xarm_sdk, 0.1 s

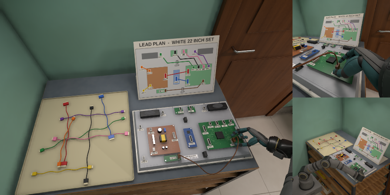R 499 -242 900, 6 74 -67, 99 4 14, 16, tips 13 20 104, 13 59 105, 5 38 58. Base. Camera 258 172 1601, 58 -7 -81, -12 -99 0
arm.set_servo_cartesian([499.5, -241.8, 900.5, 168.5, -46.7, 100.9])
arm.set_gripper_position(168)
arm.move_thumb(13.1, 19.9, 104.5)
arm.move_index(13.3, 59.1, 105.3)
arm.move_middle(5.1, 37.8, 58.3)
base.move(0.0, 0.0, 0.0)

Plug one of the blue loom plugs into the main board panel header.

arm.set_servo_cartesian([499.5, -241.7, 900.4, 168.5, -46.7, 101.0])
arm.move_thumb(13.2, 20.0, 104.6)
arm.move_index(12.3, 58.1, 105.4)
arm.move_middle(5.2, 37.5, 61.5)
